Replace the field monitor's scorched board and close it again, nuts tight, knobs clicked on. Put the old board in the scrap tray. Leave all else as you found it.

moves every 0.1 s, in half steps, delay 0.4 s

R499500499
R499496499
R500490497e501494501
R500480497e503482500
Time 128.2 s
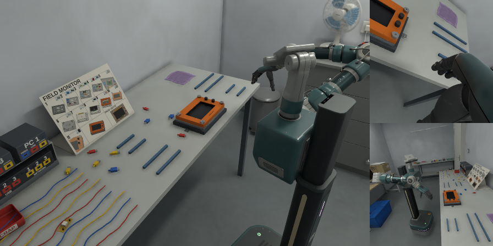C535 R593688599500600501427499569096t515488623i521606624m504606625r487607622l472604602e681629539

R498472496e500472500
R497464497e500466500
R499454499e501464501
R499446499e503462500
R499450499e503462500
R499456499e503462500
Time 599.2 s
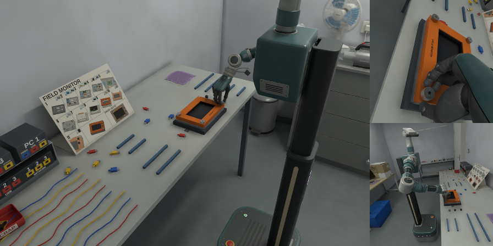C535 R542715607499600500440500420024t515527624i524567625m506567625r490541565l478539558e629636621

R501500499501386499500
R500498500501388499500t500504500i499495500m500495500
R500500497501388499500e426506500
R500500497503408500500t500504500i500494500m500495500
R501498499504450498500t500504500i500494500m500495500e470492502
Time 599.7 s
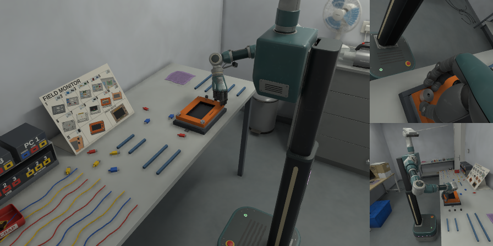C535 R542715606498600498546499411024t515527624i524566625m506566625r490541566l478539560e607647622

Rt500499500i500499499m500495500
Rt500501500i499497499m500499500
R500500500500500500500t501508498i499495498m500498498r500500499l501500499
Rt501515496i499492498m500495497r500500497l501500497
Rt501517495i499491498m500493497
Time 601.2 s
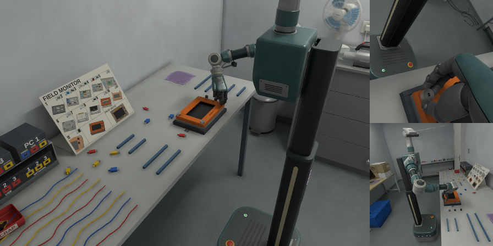C535 R542715606499600500489500401012t514532624i524559626m506560625r490541558l479540553e615642623

R504500498501590501500
R503500497500576500500
R503500497500562500500t504516495r499501499l500501500
R503500497501554501500
R503500494501550501500
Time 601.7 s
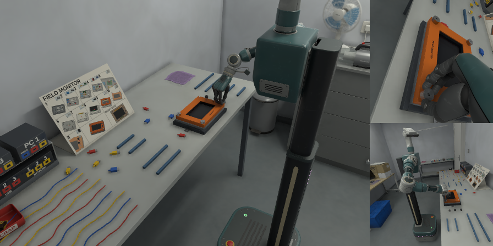C535 R542715607499600501419500441012t514533624i524560626m506560625r490542556l479541551e633630622

R503500494500552500500e519510488
R501500493500556500500e525530479
R501500493500560500500
R501500493500562500500e522552471
R500500494501576499500
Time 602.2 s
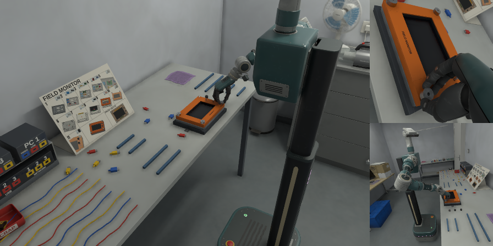C535 R542715607499600501401500489012t515533624i524561626m506560625r490543556l478542551e637627621

R500500494501596499500
R498500496500610500500
R498498496501614501500t502514495m500493497
R498498496501614499500t501507498i499496499m500497499e436636407
R498500496501610499500t499500500i500501500m500501500
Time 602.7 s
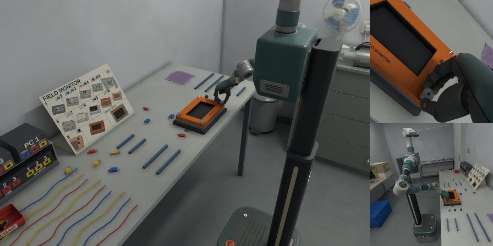C535 R543716607500600501415500553012t515533624i524560626m506560625r490543556l478542551e642645611

R498500496501548499500t500499500i500501500m500502500
R498498496501460499500t500499500i500502500m500502500
R501500499499402499500t501498500i500502500m500502500e572392584
R503500497499388499500t500497500i500504500m500503500
R501498496500386500500t499496500i500505500m500504500r500498504l500499502
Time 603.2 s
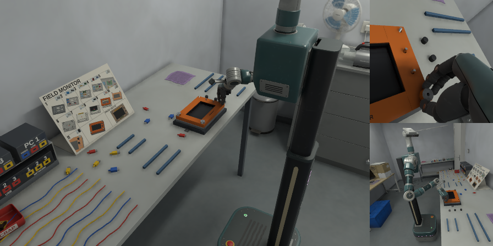C535 R543716606500600501485499599015t515531624i524562626m505561625r490543556l478542551e630675590

R498498493499386501500t499498500r500499504l501498505
R498498493497400500500m501502500r500498507l500499504
R498498496497424500500
R500498497499438501500i500500499r500501503l500500502
R501498499499442501500r500500502
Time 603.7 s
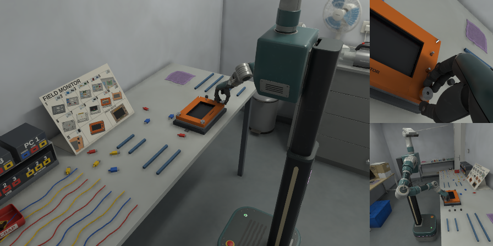C535 R543716607501600502411500545024t515526624i524567626m505566625r490541559l478540553e642643611

R500498500499444501500r500500502l501500502
R500498500500448500500
R500500500501448501500r500500501l500500502
R500500497500448500500
R500498494500442500500
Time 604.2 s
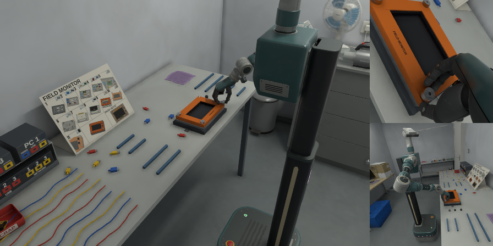C535 R543715607500600501402500482025t515527624i524567625m506566625r490540565l478540558e638628620

R500498494500428500500l501499501
R498498496499416501500
R498498496499404501500
R497498497500394500500
R497498497501388499500e415552503
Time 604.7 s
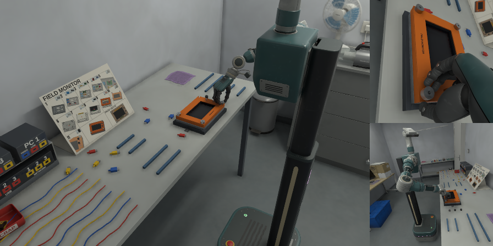C535 R543715607500600501421500438025t515527624i524567625m506566625r490540566l478540559e633631621

R498498496501388499500
R500500497501386499500e408524505
R501500499501386499500t500502500m500498500
R501498499501386499500t500505500i500497501m500495500
R500500497503390500500t500505500e432502500
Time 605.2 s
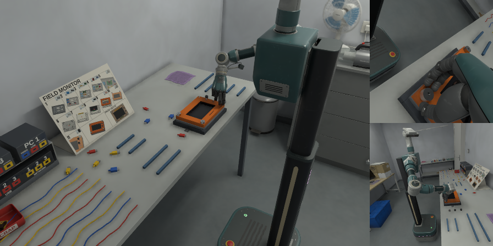C535 R542715606498600499504499400025t515527624i524567625m506566625r490540566l479539560e615645622

R500500497503424500500t500505500i500495500m500495500
R501500499504468498500t500505500i500493500m500495500
R503500500501494499500t500501500i499498500m500499500
R501500499t501508497i499496498m500497498r500500499l500500499
R501500499500504500500t501515494i499494497m500494496r500500497l501500497
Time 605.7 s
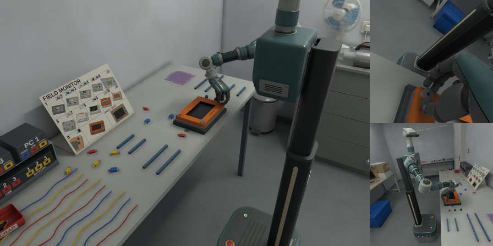C535 R542715606499600498583500444016t515531625i524564626m506562626r490540566l479539560e597647622

R501500499503536500500t502518494i499492497m499492496
R504500498503580500500r500500497l501500497
R504500498500606500500t502515495i498493498r500500497l501500497e562486506
R504500498499614501500t503516495m500492497
R503498497500614500500r500500497l500500498
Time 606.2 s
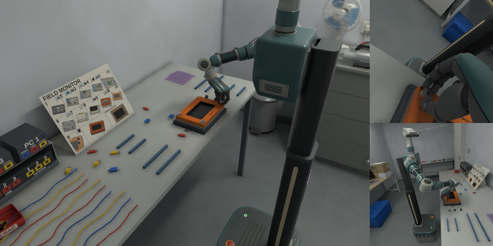C535 R542715606499600500574500432012t515533624i524562625m506561625r490540563l479539557e597647622

R503498497500614500500i499493498l500500498
R503500497501614501500r500501497l500501498
R503500497501614501500
R504498496500606503500
R503500497500594503500r500501499l500501499
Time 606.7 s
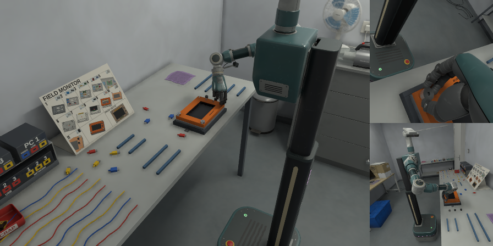C535 R542715607499600500481500402012t514534624i524562625m506561625r490540559l479539553e617642623

R503500497500584500500
R501500496500570500500
R501500496501558501500i498491497r499501499l500501499
R501498496501552501500
R501500493499552501500t502511496i498493498m500494497r500501499
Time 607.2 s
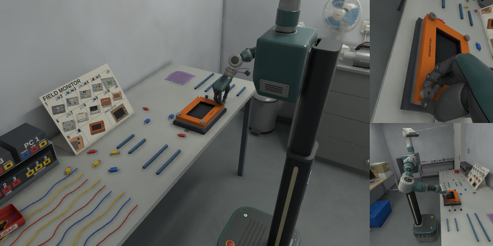C535 R542715607500600501416500446012t515534624i524562625m506561625r490541557l478541552e633629622

R501500493499554501500t501510497i498494498r500501499e522516485
R500500494500558500500t502511496e527536476
R500498494500562500500t502514496i499493498
R500498494500566500500t503515495i499492498m500492497
R498500496500584500500t503516495
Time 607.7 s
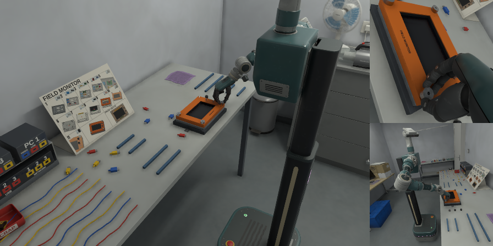C535 R543716607500600501400500498013t515533624i524562625m506561625r490543556l478542551e638627620

R498498496500604500500
R498498496501614501500
R497498497503614500500t502511497i498495498m500494498
R497498497501614499500t500503499i500498499m500498499
R497498497499594499500t500499500i500501500m500501500e425600428
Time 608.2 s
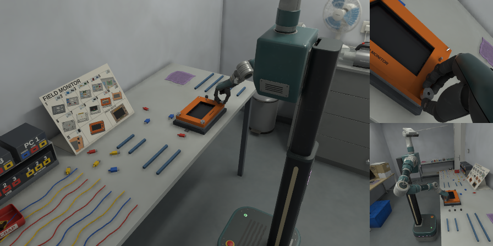C535 R543716607500600500420500560012t515534624i524561625m506560625r490543556l478542551e642647609

R497498497500514497500i500502500m500502500
R500500497501432499500t501499500i500502500m500502500
R504500498500394500500t501498500i500503500m500502500
R503500497499388499500t500497499i500504500m500503499e559354596
R498498496499386499500i500503500
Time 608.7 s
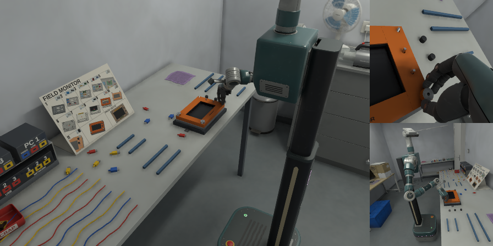C535 R543716606500600500481500598016t514531624i524563625m506562625r490543556l478542551e631674592

R500498494499390499500t500498500m500502500r500499504l500499503
R500498497499410501500r500499503
R501498499499430501500r500498506l501498506
R501498499499440501500r500499504
R500498500499444501500i499500500r500500504l500500503
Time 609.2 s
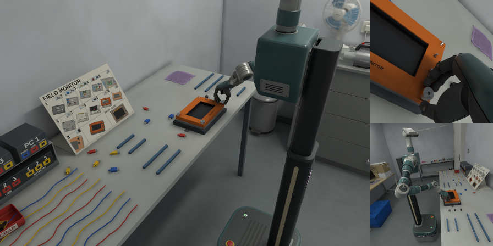C535 R543716607501600501405501530024t515527624i524567625m506566625r490542558l478541552e642640613

R499498501500448500500r500500503l500500502
R500498500500448500500
R500498497500448500500r500500502
R500500497500448500500r500500502l501500501
R500500494500438500500
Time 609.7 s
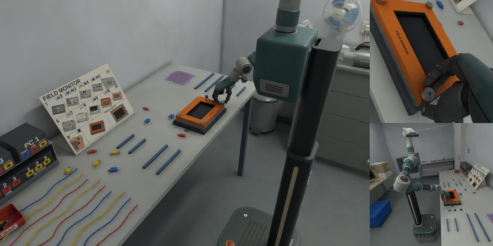C535 R543715607500600501402500478024t515527624i523567625m506566625r490541564l478540558e637628620

R500498494499422501500
R497498494499410501500
R497498497500400500500
R498498496500392500500
R500498497501388499500
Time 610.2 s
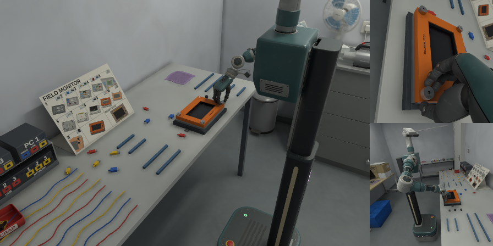C535 R543715607499600501425500434024t515527624i523567625m506566625r490541566l479540559e632632621

R500500497501386499500e407536503
R500500497501386499500e407518506
R500500497501386499500t500503500i500497500m500497500
R501498499503386500500t500504500i500496500m500496500l500499500
R500498497503400500500t500504500i500495500m500496500e439498501
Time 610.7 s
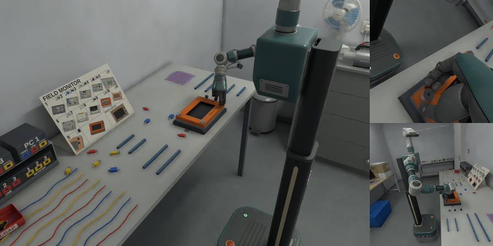C535 R542715606498600499523499403024t515527624i523567625m506566625r490541566l479540559e613645621

R500500497503442497500t500504500i500495500m500496500
R501500499503480497500t500499500i500498500m500496500
Ri500500499m500495500
Rt500502500i500498500m501500500
Rt501509498i500495499m500498498r500500498l500501499
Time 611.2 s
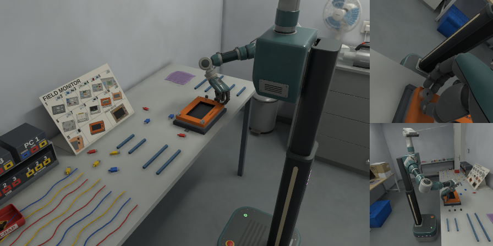C535 R542715606499600498584500446016t515531624i524563626m506562625r490541566l479539559e596646622

R500500500501502501500t501514496i499493498m500495497r500500497l501500497
R501500499501534501500i499493498r500500497l501500497
R503500500500576500500m500494498r500500497l501500497
R503500500500604500500t502512497r500500497
R504500498500612500500t503514496i498493498m499492497r500500497l500500498
